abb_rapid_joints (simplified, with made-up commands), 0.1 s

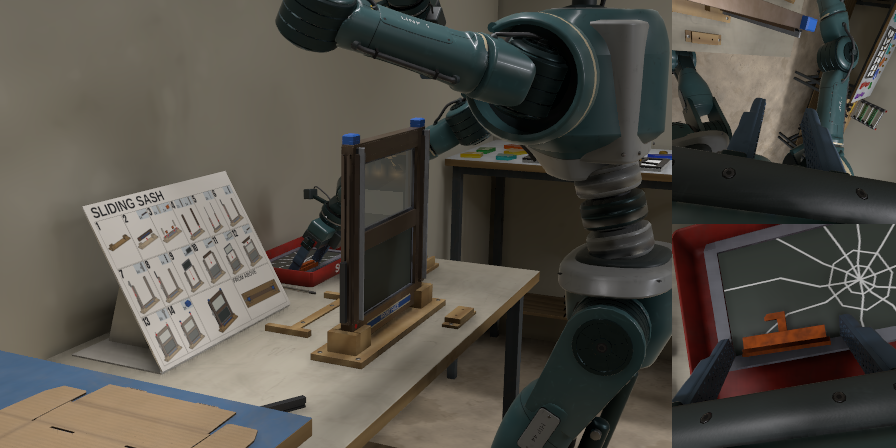R joints 67 22 -107 36 80 -27 28, 683 -278 30, 54 0 -84, 2 -100 1, 102. L joints 111 45 -76 130 120 -57 91, 286 -4 494, 2 -70 -71, 1 -71 70, 36. Torso joints 428. Base. Camera -308 1478 558, 45 -87 -21, -89 -46 0
T_ROB_R: MoveAbsJ [67.2,21.6,-107.5,35.9,80.3,-27.4,27.8], v10, fine, tool0;
T_ROB_R: g_MoveTo 102.0;
T_ROB_L: MoveAbsJ [111.4,44.9,-76.2,129.9,119.7,-56.7,91.2], v10, fine, tool0;
T_ROB_L: g_MoveTo 36.1;
Set_torso [428.5];
Set_base [0.0,0.0,0.0];

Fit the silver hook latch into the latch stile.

T_ROB_R: MoveAbsJ [73.7,29.1,-110.3,51.7,72.1,-31.4,40.5], v800, fine, tool0;
Set_base [0.1,0.0,0.0];
